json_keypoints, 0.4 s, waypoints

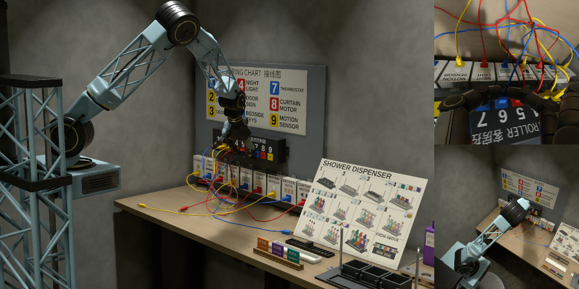R 803 -74 227, 42 22 -88, -8 98 21, 6, tips 0 -20 158, 30 123 159, 0 9 160, -30 120 161. Base. Camera -885 -1632 700, 69 70 -18, 71 -70 0
{"arm": {"points": [752.0, -100.1, 332.4, 803.9, -86.2, 224.3, 801.9, -61.1, 229.7], "thumb": [0.0, -20.2, 157.9], "index": [30.3, 122.9, 158.7], "middle": [0.0, 8.9, 159.7], "ring": [-30.3, 119.7, 161.4]}, "base": [0.0, 0.0, 0.000]}

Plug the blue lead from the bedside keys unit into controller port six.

{"arm": {"points": [751.6, -99.5, 332.1, 803.9, -83.2, 224.9, 802.4, -63.7, 228.9], "thumb": [0.0, -1.0, 147.0], "index": [30.3, 114.0, 165.2], "middle": [0.0, -18.1, 139.9], "ring": [-30.3, 114.2, 165.8]}, "base": [0.3, 0.0, 0.000]}
